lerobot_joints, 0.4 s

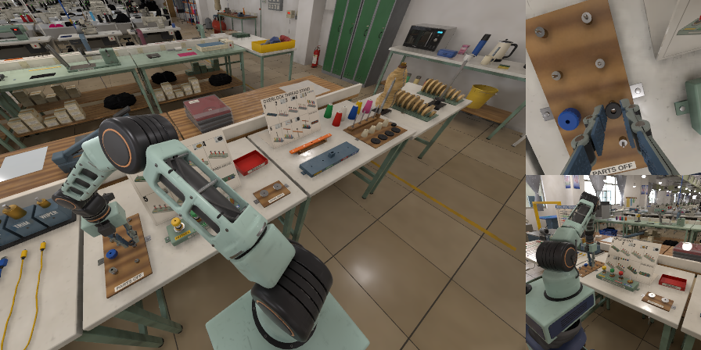R joints -18 57 25 78 -27 50 51, 528 328 56, 1 0 -100, -1 -100 0, 24. Torso joints 387. Base. Camera -13 90 725, 58 -39 -71, -56 -83 0
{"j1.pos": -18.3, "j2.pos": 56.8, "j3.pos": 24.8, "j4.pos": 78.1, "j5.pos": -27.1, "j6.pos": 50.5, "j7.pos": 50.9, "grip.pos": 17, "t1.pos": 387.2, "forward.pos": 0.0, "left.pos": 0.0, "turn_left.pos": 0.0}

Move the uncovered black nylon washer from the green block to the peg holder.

{"j1.pos": -18.7, "j2.pos": 57.8, "j3.pos": 24.4, "j4.pos": 77.6, "j5.pos": -27.2, "j6.pos": 49.9, "j7.pos": 51.0, "grip.pos": 16, "t1.pos": 387.2, "forward.pos": 0.0, "left.pos": 0.1, "turn_left.pos": 0.0}
